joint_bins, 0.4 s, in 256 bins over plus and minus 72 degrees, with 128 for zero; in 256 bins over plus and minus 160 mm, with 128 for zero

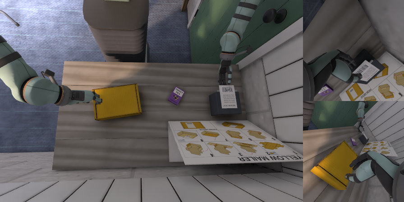R joints 122 39 -136 81 -1 44 68, 551 -68 914, 7 1 -100, -8 100 0, 22, tips 13 22 105, 18 56 105, 4 57 105. L joints -14 97 -23 106 -37 -17 -40, 443 543 839, 100 2 0, 0 0 100, 26, tips 13 -20 104, 18 -59 105, 3 -59 105. Torso joints 213. Base. Camera 671 124 1500, -20 7 -98, 1 100 7

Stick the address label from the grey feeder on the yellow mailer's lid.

128 128 128 128 128 128 128 70 128 128 128 128 128 128 128 128 128 137 127 121 126 134 129 122 83 128 128 128 128 128 128 128 128 128 128 128 128 128
